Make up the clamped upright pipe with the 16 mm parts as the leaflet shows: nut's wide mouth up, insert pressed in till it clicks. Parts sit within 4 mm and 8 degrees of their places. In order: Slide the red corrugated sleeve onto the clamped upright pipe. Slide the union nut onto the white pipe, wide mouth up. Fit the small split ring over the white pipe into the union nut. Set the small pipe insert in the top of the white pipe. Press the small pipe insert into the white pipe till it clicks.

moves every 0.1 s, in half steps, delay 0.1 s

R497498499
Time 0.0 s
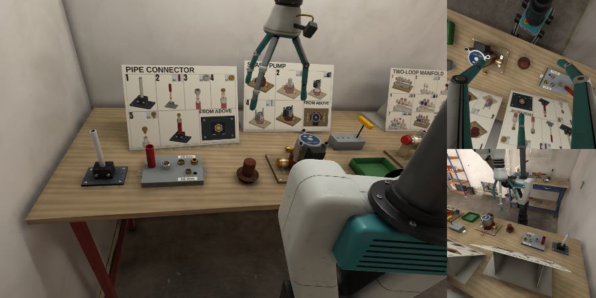C536 R535560396500600500400500501175t500404700i583548700m417548700e616482357

B500500503
B500500511
B500500522
R497498497 B500500534
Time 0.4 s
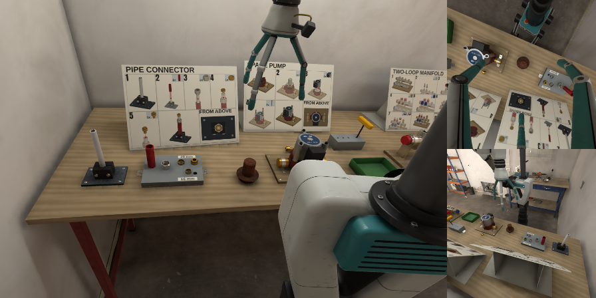C536 R533560396500600500400500499175t500404700i583548700m417548700e615482358

B500500544
B500500553
B500500561
B500500567
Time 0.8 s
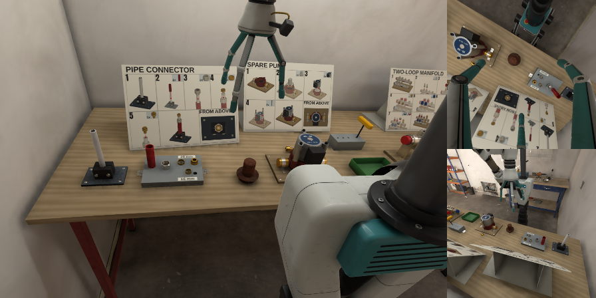C536 R518560392500600500401500485175t500404700i583548700m417548700e605482365

B500500572
B500500576
B500500578
B500500579
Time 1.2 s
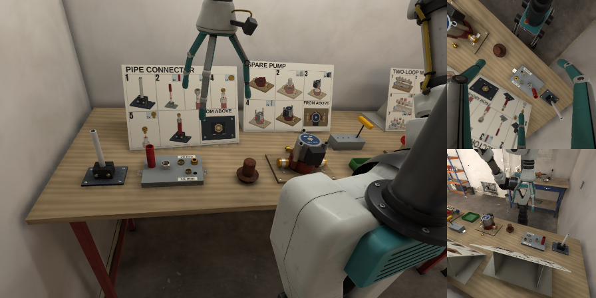C536 R495560381500600500407500463175t500404700i583548700m417548700e587482374

B500500577
B500500574
B500500569
B500500563
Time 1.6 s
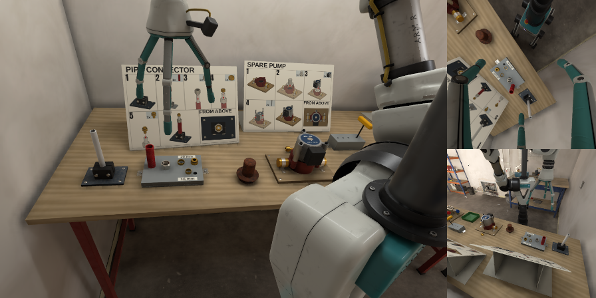C536 R475560365500600500418500443175t500404700i583548700m417548700e566482379

B500500555
B500500546
B500500537
B500500526
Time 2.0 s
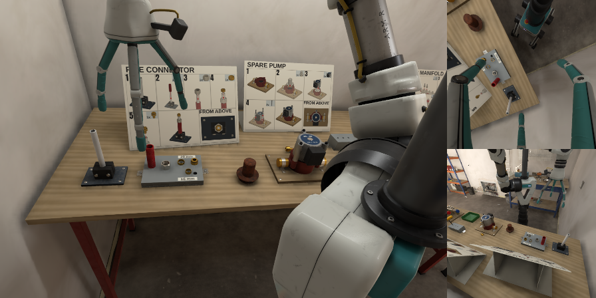C536 R464560351500600500428500431175t500404700i583548700m417548700e551482380

B500500515
hold
hold
hold
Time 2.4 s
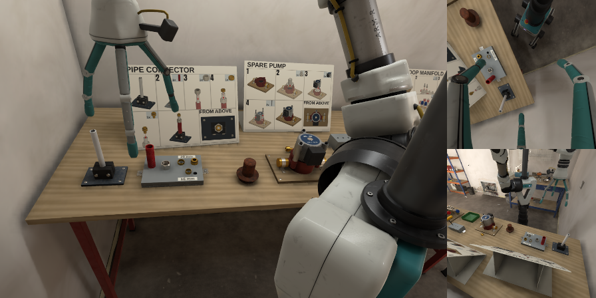C536 R462560348500600500431500428175t500404700i583548700m417548700e546482380

hold
hold
R497500510500496500500t500504500i496498500m504498500
R495504523500490500500t500510500i492495500m508495500
R491512541500482500500t500512500i490494500m510494500
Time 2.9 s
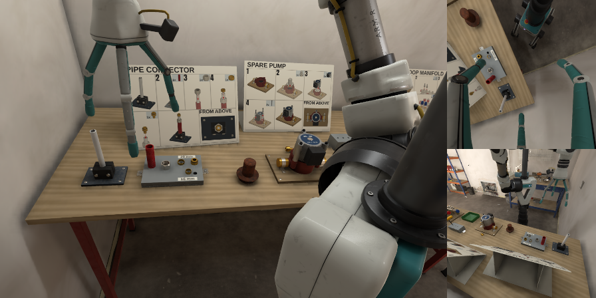C536 R462560348500600500431500428175t500405700i582547700m418547700e546482380

R490522550500472500500t500511500i490495500m510495500
R488528555500464500500t500511500i490495500m510495500
R488532557502460499500t500511500i490495500m509495500
R488534557503456501500t500511500i491494500m509494500
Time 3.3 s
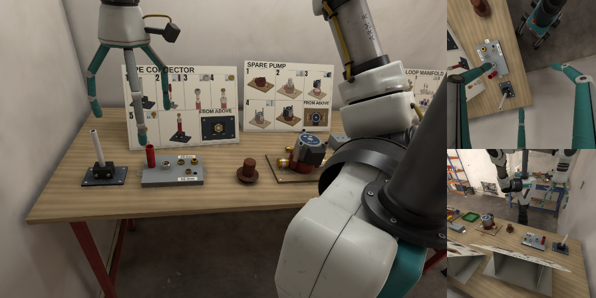C536 R460564357500600499443499418147t500420700i569540700m431540700e545487386

R488536555503454501500t500511500i491494500m509494500
R489536553500452500500t500511500i491494500m509494500
R489536553500450500500t500511500i490495500m510495500
R489538553500450500500t500511500i490495500m510495500
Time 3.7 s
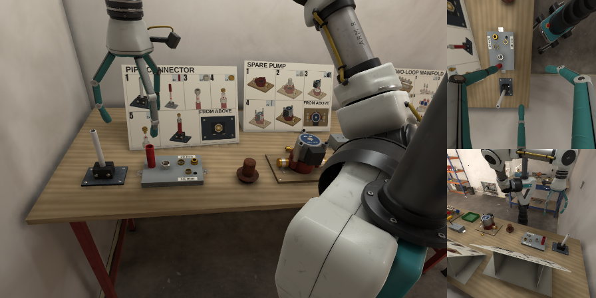C536 R458570368500600500468500405118t500435700i557533700m443533700e544494393

R490540550503450501500t500511500i490494500m510495500
R489540548502448499500t500511500i490494500m510494500
R489542546502448499500t500512500i490494500m510494500
R491544546500448500500t500512500i490494500m510494500e495538527
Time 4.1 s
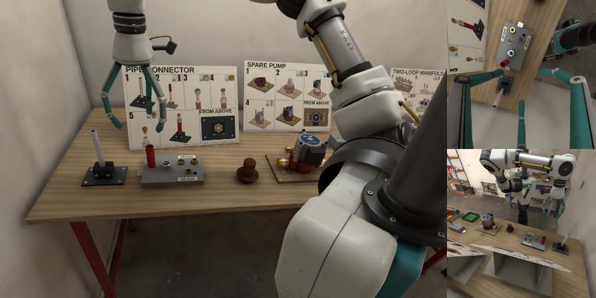C536 R456578377500600500500500400090t500450700i544526700m455526700e542501400

R491548546501450502500t500512500i490494500m510494500
R492548543501452502500t500505500i490494500m510494500
R491552541503454501500t500506500i495497500m505497500
R492556537500456500500t500501500i499500500m501499500
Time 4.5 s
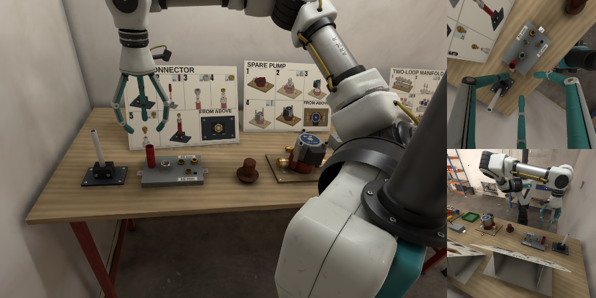C536 R454586386500600500531500405061t500464700i532518700m468519700e542508404

R492558532500458500500t500513497i487493496m513492496
R495560527500464500500t500502500i498499500m502499500
R497560520502470499500t500511498i487492497m513493497
R498550511503480501500t500495502i505503502m495503502
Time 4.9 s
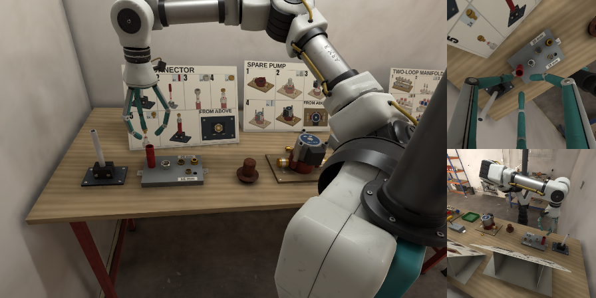C536 R453597393500600499555499416041t500473698i523513698m477513698e540515408

R498536505t500496501
R500520500
R501506497500500500500t500498500
hold
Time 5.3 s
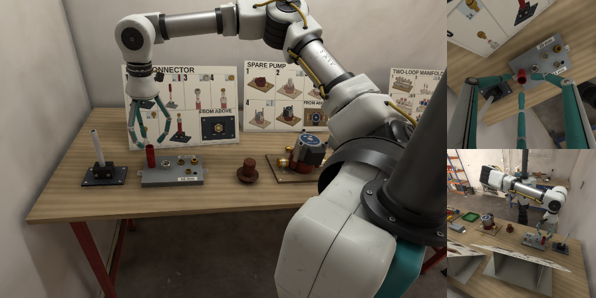C536 R452605395500600500562500422050t500468700i527516700m473516700e540519410

Ri501500500
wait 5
R498496494
hold
hold
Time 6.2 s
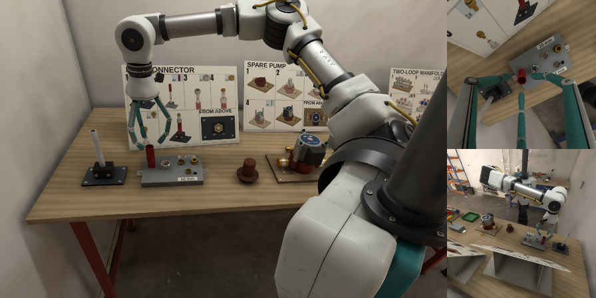C536 R452605395500600500562500422052t500468700i528516700m473516700e539520410

hold
hold
R501508497t500506500i495497500m505497500
R503520497
R503532497t500506500
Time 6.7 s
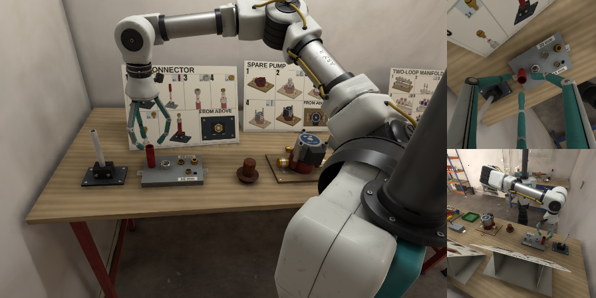C536 R452606395500600500562500422046t500471700i526515700m475515700e539520410

R501538497t500505500i495498500m504498500
R501534497t500505499i494497499m506497499
R501526496t500502500i498499500m502499500
R501512496
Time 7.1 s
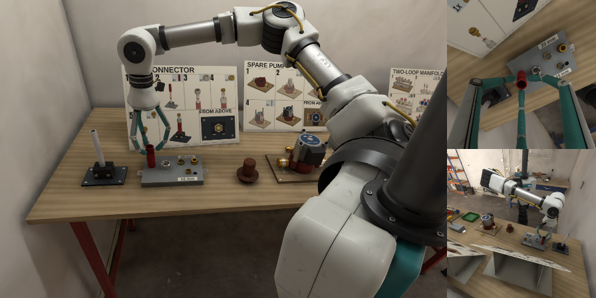C536 R452612395500600500562500422032t500478699i519511699m481511699e539523411

Ri501500500
hold
Rt500505500i496497500m504497500
Ri496498500
Rt500506500i496498500m504497500
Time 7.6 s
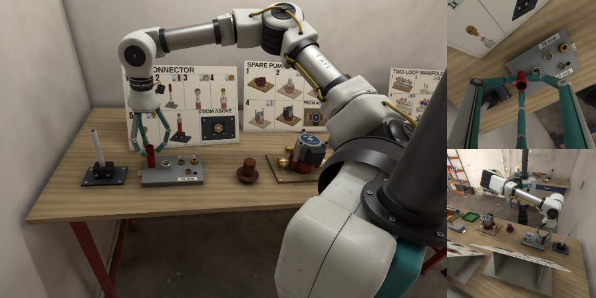C536 R452614395500600500562500422031t500478700i519511699m481511700e538523411

Rt500505500i496498500m504498500
Rt500501500i499500500m501500500
Rt500504498i494497498m506497498
Rt500506498i492495497m508495497
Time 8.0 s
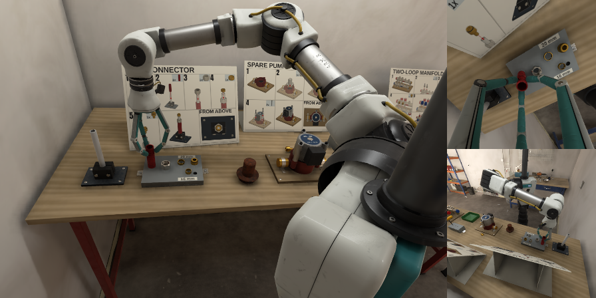C536 R452613395500600500562500422023t500483700i516509700m484509700e538523411

Rt500507498i492495497m509495497
hold
Ri492495497
hold
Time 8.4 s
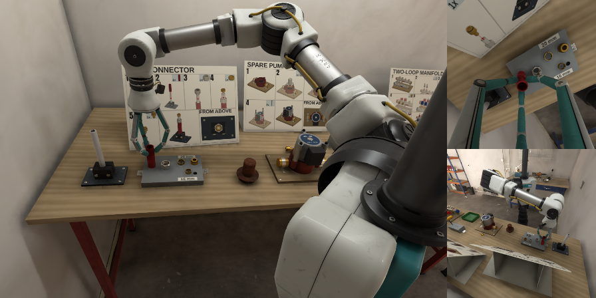C536 R452614395500600500562500422021t500484699i515509699m485509699e538523411

hold
R499486498
R499468498e502486495
R499438496e507470489
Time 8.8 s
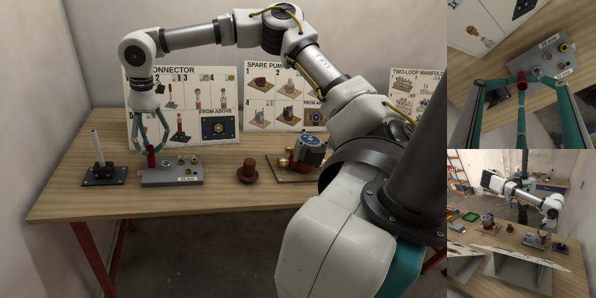C536 R452613395500600500562500422021t500484699i515509699m485509699e539523411

R498412494
R491392493
R482384491
R470384487
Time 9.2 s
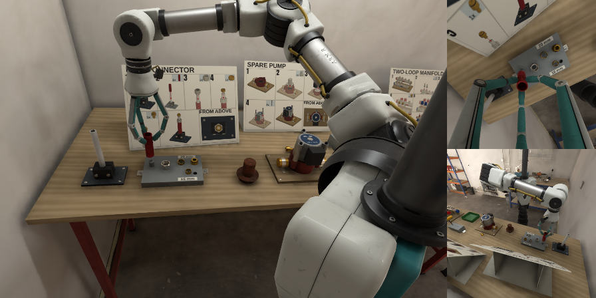C536 R452600395500600500562500422021t500484699i515509699m485509699e540517409

R457388481
R440398474
R424412471i491496497
R410430466
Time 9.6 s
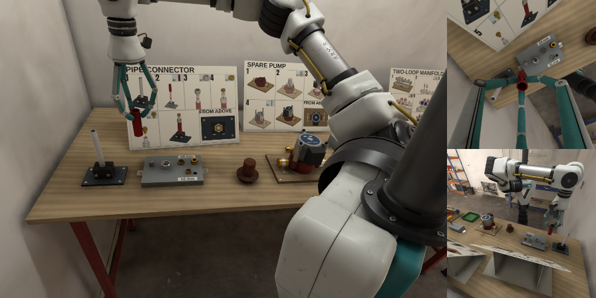C536 R445580392500600500562500422021t500484699i515509699m485509699e534511401

R400448463
R402470462
R412484467
R434494476
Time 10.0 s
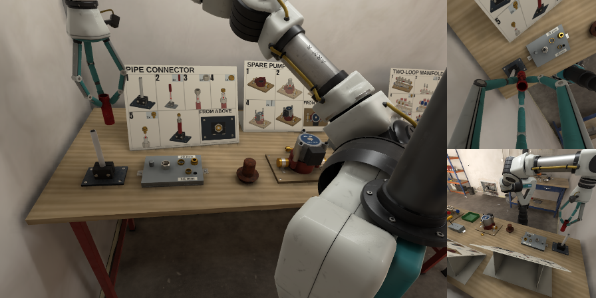C536 R428569386501600500562499422021t500484699i515509699m485509699e516513387

R458498483
R480500490
hold
hold
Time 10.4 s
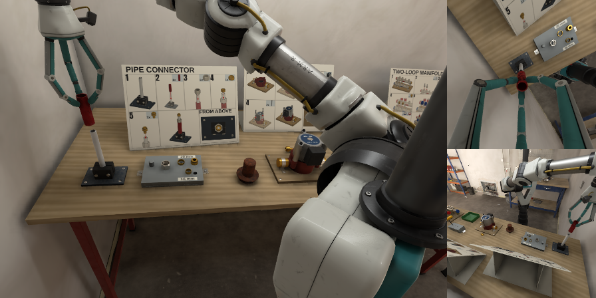C536 R418569383501600500562500422021t500484699i515509699m485509699e505518377

hold
hold
hold
hold
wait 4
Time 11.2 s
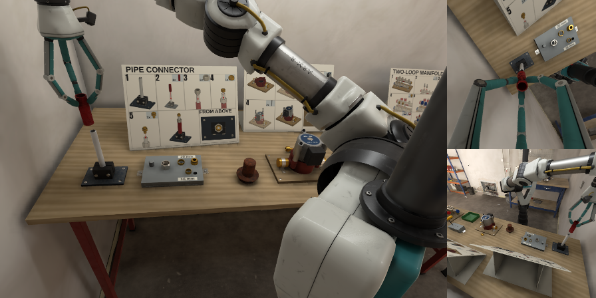C536 R418569383500600500562500422021t500484699i515509699m485509699e505518377

R502498495
Rt500505499m510496497
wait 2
R505510502497500499500
R506522506496500499500
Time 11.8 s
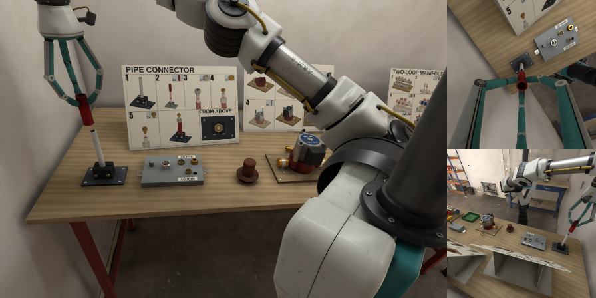C536 R418569383500600500562500422021t500484700i515509699m486509699e505518377

R505532507496500499500
R503532503
R501528497
R502526495
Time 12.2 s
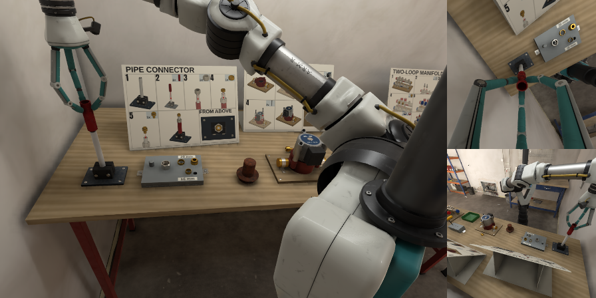C536 R419575384501600498562498422021t500484700i515509699m486509699e506520380

R502536495
R501550497
R501570497
R501584497
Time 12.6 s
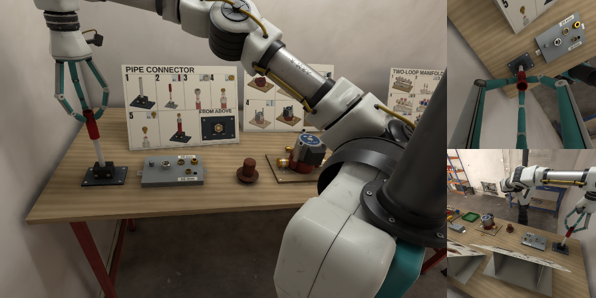C536 R419582384501600498562498422021t500484700i515509699m486509699e507522383

R501592496e498532520
R501590497
R501578497
R501562497
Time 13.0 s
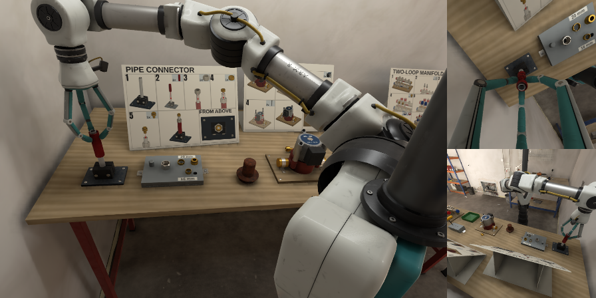C536 R419599384501600498562498422021t500484700i515509699m486509699e508526387

R501544497
R501526496
R502514495
hold
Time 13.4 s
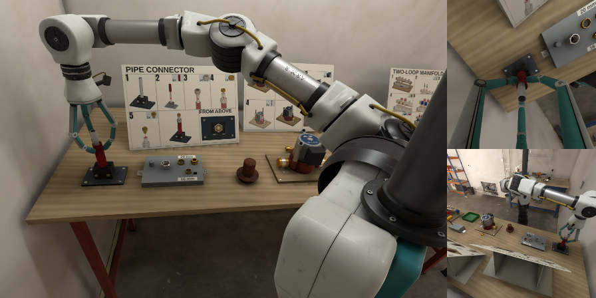C536 R419607384501600498562498422021t500484700i515509699m486509699e508530389

Rm508495497
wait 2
Rt500503499i496498499m504498499
R499500498t500501500i500500501m500501500
Rt500499500i501501500m499501500
R501496497t500498500i501501500m499501500
R501486497t500497500i502501499m498501500
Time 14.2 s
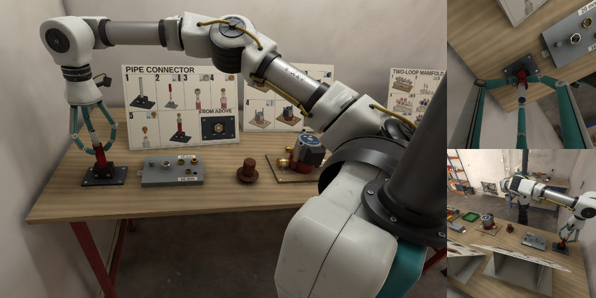C536 R419607384500600498562498422024t500483700i516510700m484510700e508531389

R501470497t500497500i502501500m498501500
R506452498500502500500t500491500i507504500m493504500
R516442498t500491500i507504500m493504500
R546452505500504500500t500493500i505503500
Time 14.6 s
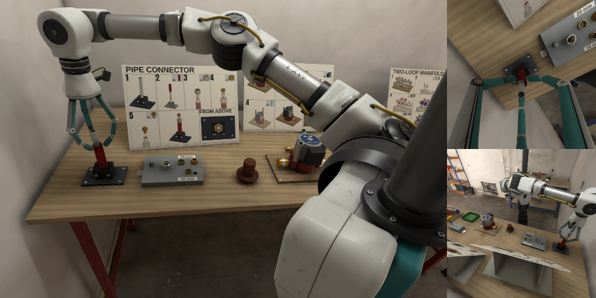C536 R419602384501600498562498421035t500476700i521513699m479513700e509529389

R577474513500504500500i502501500
R602500519502506499500m499500500
R611516520502506499500
R611530520502506499500e595482564
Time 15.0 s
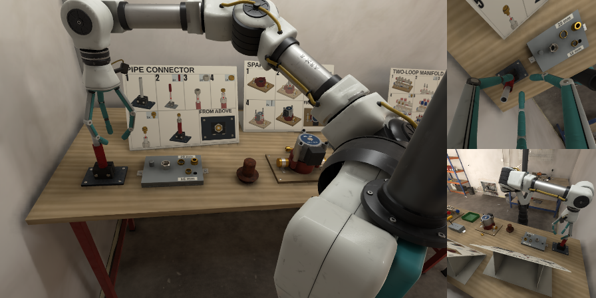C536 R433598387500600498559499419044t500472700i524514699m476514700e520522397

R610540519500508500500e593490559
R606550518500508500500
R599556516501508497500
R583560513
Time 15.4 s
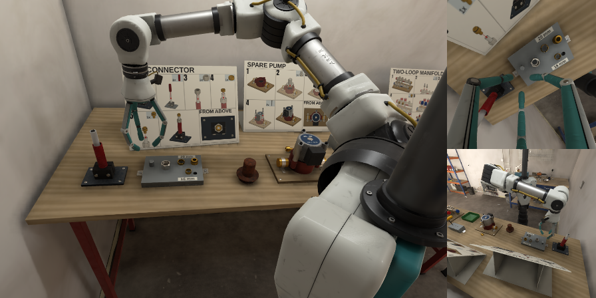C536 R452606392499600499555500417044t500472700i524514699m476514700e538518409

R565562511501504497500
R540552505
R522536501
R508518497
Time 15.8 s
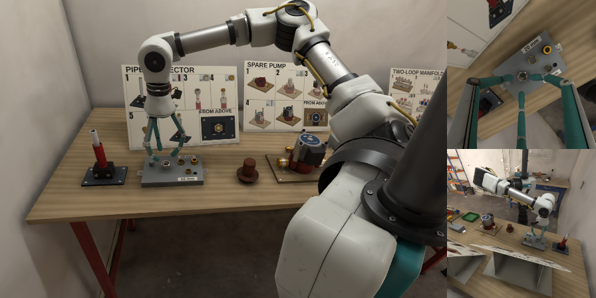C536 R463617394500600500554500416044t500472700i524514699m476514700e547521415

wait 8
R499498498
hold
hold
R499498498
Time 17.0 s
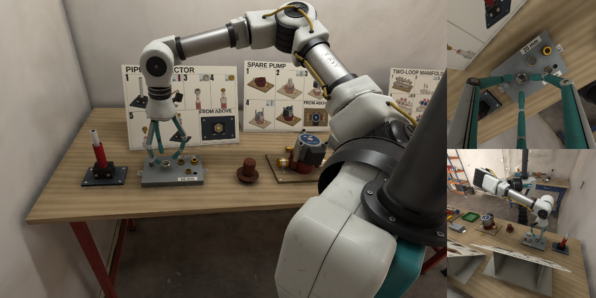C536 R464618394500600500553500416044t500472700i524514699m476514700e547522415

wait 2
R501508497t500505500i496497500m504497500
R501518497t500505499i495497499m506496499
R503532497501500502500t500502500i499499500m502499500
R501538497t500502500i499499500m502499500
